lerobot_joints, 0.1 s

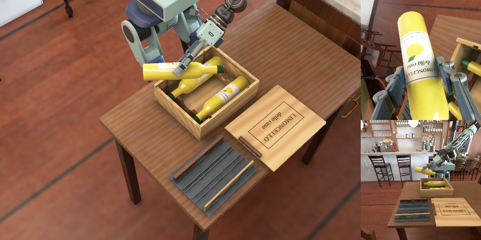R joints -52 46 -72 132 -25 26 -22, 358 -275 216, -7 -81 -58, -58 51 -64, 55. Torso joints 368. Base. Camera 997 -876 1287, -39 37 -85, 68 73 1
{"j1.pos": -52.0, "j2.pos": 46.5, "j3.pos": -72.3, "j4.pos": 131.6, "j5.pos": -24.7, "j6.pos": 26.2, "j7.pos": -21.9, "grip.pos": 40, "t1.pos": 367.8, "forward.pos": 0.0, "left.pos": 0.0, "turn_left.pos": 0.0}

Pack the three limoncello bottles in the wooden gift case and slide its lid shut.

{"j1.pos": -53.5, "j2.pos": 45.1, "j3.pos": -70.6, "j4.pos": 130.7, "j5.pos": -27.8, "j6.pos": 29.3, "j7.pos": -26.6, "grip.pos": 33, "t1.pos": 368.1, "forward.pos": 0.0, "left.pos": -0.1, "turn_left.pos": 0.0}
